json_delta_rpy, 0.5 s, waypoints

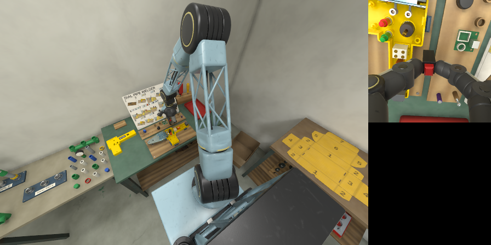R 630 -73 103, 6 1 -100, 99 14 6, 13, tips 0 -21 175, 30 97 175, 0 16 177, -30 95 176. Base. Camera 6 165 876, 55 -32 -77, -51 -86 0

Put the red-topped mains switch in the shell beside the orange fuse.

{"arm": {"position": {"x": -47.1, "y": -73.9, "z": -1.2}, "rotation": {"roll": -0.1, "pitch": 1.3, "yaw": -4.8}, "grip": 0.00, "thumb": {"thumb_x": 0.0, "thumb_y": 7.8, "thumb_z": -3.2}, "index": {"index_x": 0.0, "index_y": -2.7, "index_z": 0.9}, "middle": {"middle_x": 0.0, "middle_y": -12.9, "middle_z": -5.1}, "ring": {"ring_x": 0.0, "ring_y": 0.1, "ring_z": -0.1}}}
